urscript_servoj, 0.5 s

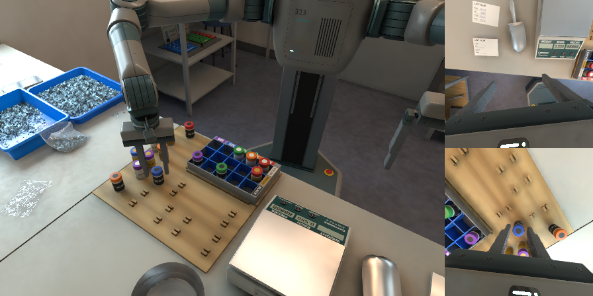R joints 98 44 -109 87 -84 77 10, 672 -321 63, 0 0 -100, 52 -86 0, 46. L joints 106 49 -93 98 -78 97 -130, 608 309 237, 0 0 -100, 0 -100 0, 128. Torso joints 598. Base. Camera 1166 76 689, -69 -27 -67, -36 93 0
servoj([1.7021, 0.7634, -1.8996, 1.5150, -1.4642, 1.3387, 0.1806]) # right
rq_move(164) # right
servoj([1.8524, 0.8579, -1.6259, 1.7152, -1.3663, 1.6988, -2.2757]) # left
rq_move(0) # left
set_torso([0.598])
set_base([0.000, 0.000, 0.0000])

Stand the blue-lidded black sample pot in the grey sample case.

servoj([1.7005, 0.7634, -1.8991, 1.5130, -1.4639, 1.3384, 0.1788]) # right
rq_move(255) # right
set_base([0.000, 0.000, 0.0003])
